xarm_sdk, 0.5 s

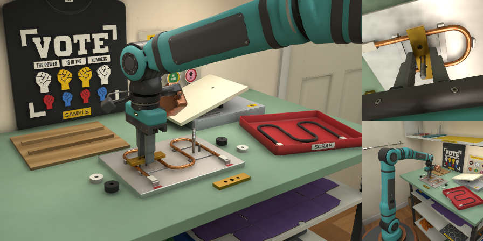R 678 179 39, 0 0 -100, 100 1 0, 24. Camera -69 590 432, 78 -53 -34, -56 -83 2
arm.set_servo_cartesian([678.0, 179.4, 39.1, -179.9, 0.0, 90.4])
arm.set_gripper_position(183)

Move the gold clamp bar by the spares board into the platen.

arm.set_servo_cartesian([677.9, 180.4, 36.5, -180.0, 0.0, 90.4])
arm.set_gripper_position(307)
